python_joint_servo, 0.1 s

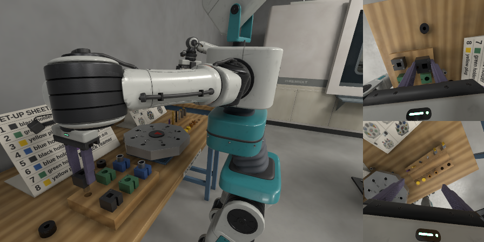R joints 110 72 -90 112 -77 101 -100, 403 -339 268, 6 5 -100, -62 -78 -8, 128. L joints 104 72 -113 105 -88 79 -57, 422 395 110, 0 0 -100, 100 3 0, 46. Torso joints 380. Base. Camera -45 691 472, 40 -85 -35, -90 -43 2
right.servo_j([1.920, 1.255, -1.574, 1.954, -1.347, 1.755, -1.740])
right.gripper.move(0.128)
left.servo_j([1.816, 1.264, -1.976, 1.828, -1.541, 1.387, -0.994])
left.gripper.move(0.046)
torso.move(0.380)
base.move(0.000, 0.000, 0.000)

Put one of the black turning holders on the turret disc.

right.servo_j([1.920, 1.257, -1.574, 1.956, -1.347, 1.754, -1.741])
left.servo_j([1.821, 1.265, -1.973, 1.831, -1.540, 1.392, -0.992])
left.gripper.move(0.036)
